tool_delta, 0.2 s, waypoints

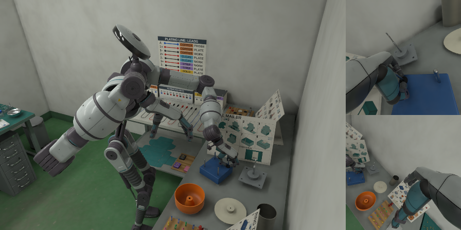R -28 553 789, 1 100 0, 99 -1 -11, 119, tips 21 -14 152, 30 130 154, 6 130 155. L 313 1069 1169, 1 100 0, -96 1 27, 9, tips 25 -36 134, 26 -76 135, 9 -56 79. Base. Camera 1127, -2 51 86, 100 3 0

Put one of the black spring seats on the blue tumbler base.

Rt500500500i500500500m500500500 L500500499500500500501t500501500i500499500m500500500 B500500500
